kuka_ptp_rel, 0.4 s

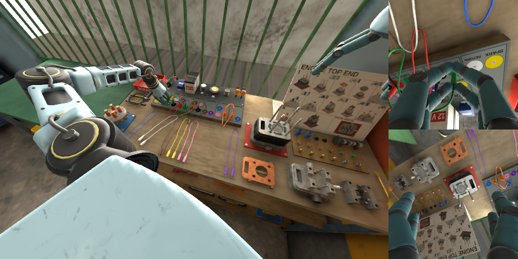R joints 126 -11 -127 24 -37 107 121, 548 -25 1228, 0 0 -100, 0 100 0, 112, tips 19 -66 131, 19 66 131, -19 66 131, -19 -66 131. L joints 95 97 -112 91 -90 55 90, 421 569 884, 31 1 -95, -9 100 -2, 0, tips 19 4 132, 19 -7 133, -19 -8 131, -19 10 131. Torso joints 709. Base. Head 43 54. Camera 107 53 1400, 43 40 -81, 68 -74 0

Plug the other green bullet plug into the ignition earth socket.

R: PTP_REL {A1 -0.71, A2 -0.89, A3 -0.17, A4 -1.89, A5 -0.16, A6 0.66, A7 -0.52}
L: PTP_REL {A1 -0.65, A2 -9.02, A3 0.59, A4 -10.59, A5 4.49, A6 11.39, A7 -2.45}
L: GRIP(0.5)
